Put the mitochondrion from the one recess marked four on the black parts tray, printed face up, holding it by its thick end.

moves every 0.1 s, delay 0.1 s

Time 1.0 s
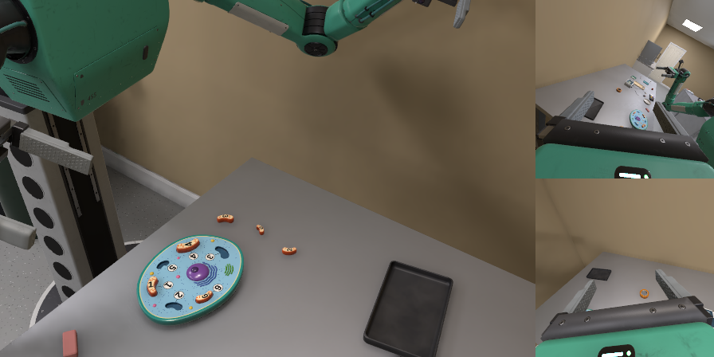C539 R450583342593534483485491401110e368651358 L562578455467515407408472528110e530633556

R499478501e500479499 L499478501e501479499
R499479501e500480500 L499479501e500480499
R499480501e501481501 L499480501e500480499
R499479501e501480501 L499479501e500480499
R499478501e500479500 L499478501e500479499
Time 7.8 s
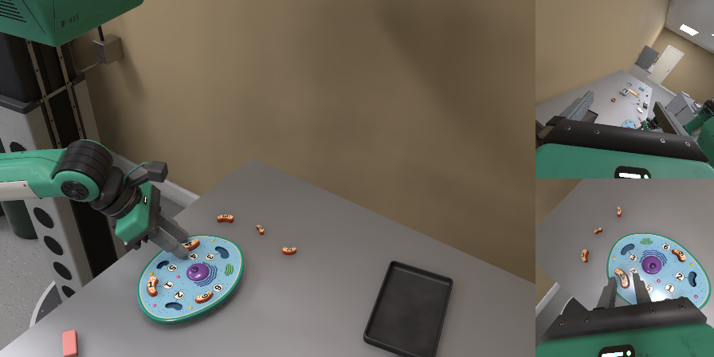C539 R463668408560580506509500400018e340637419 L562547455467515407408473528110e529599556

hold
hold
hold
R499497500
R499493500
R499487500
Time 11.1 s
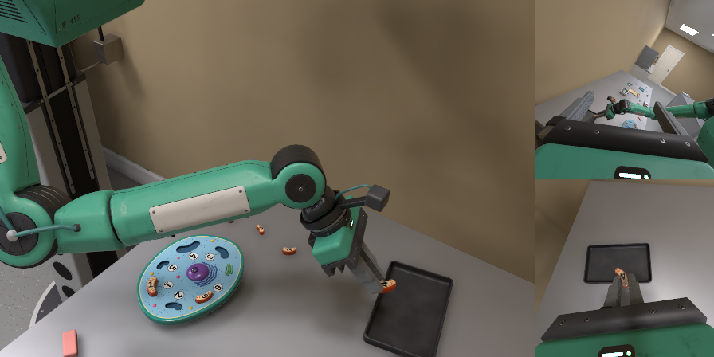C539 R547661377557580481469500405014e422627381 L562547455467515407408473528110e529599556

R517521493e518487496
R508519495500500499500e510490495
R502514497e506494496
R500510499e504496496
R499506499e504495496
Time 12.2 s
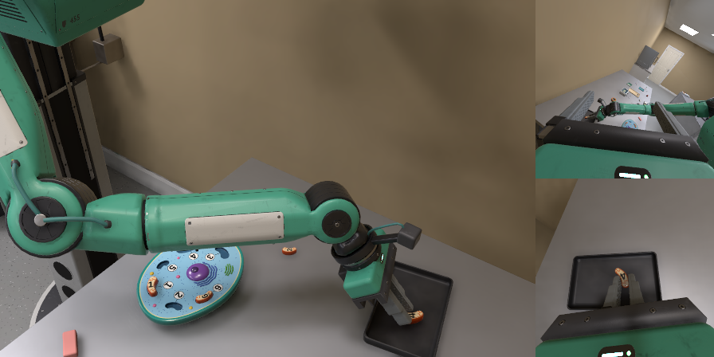C539 R552671375557580481469500405014e428622378 L562547456467515407408473528110e529599556

R499499500500500500522
hold
hold
hold
R498495500
R498487501
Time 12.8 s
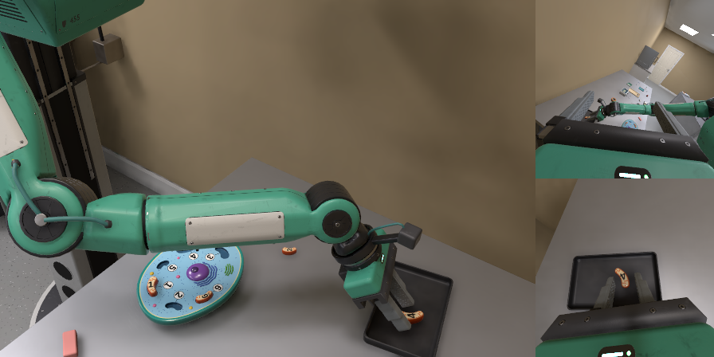C539 R552671375557580481469500405036e428622377 L562547456467515407408473528110e529599556

R497478501
R494469501
R491464502
R488461504
R488465504
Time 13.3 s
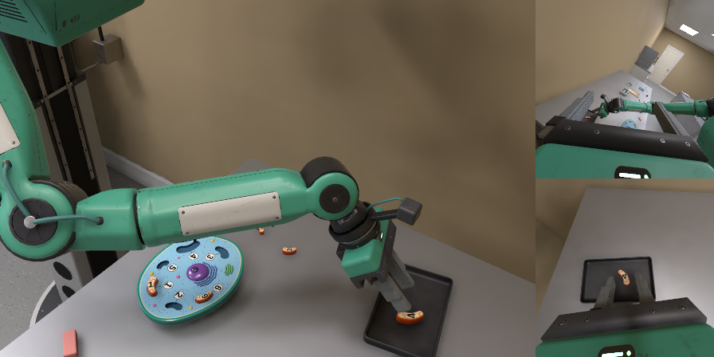C539 R550657376557580481469500405036e425620373 L562547456467515407408473529110e529599556

R489471504
R492483503
R495492501
hold
hold
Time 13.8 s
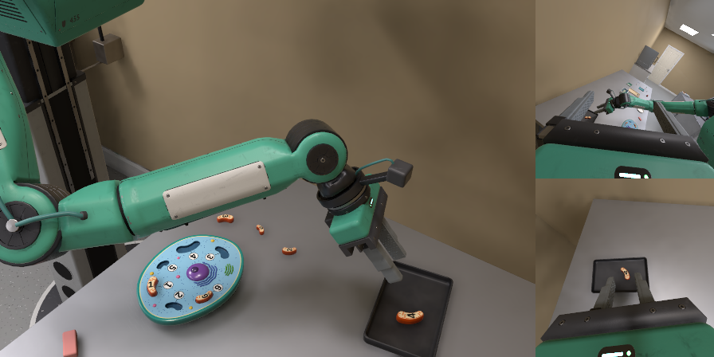C539 R546647377557580481469500405036e424619370 L562547456467515407408473528110e529599556

hold
hold
hold
hold
hold
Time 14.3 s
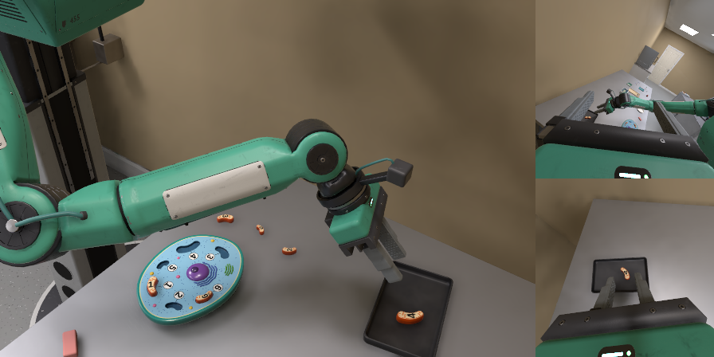C539 R546647377557580481469500405036e424619370 L562547455467515407408473529110e529599556

hold
hold
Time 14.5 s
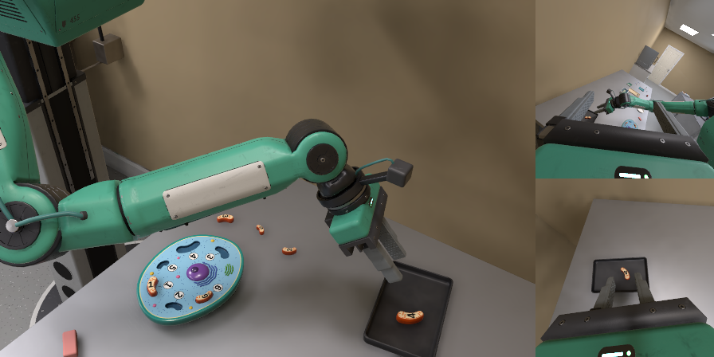C539 R546647377557580481469500405036e424619370 L562547455467515407408473528110e529599556

R499499500
done
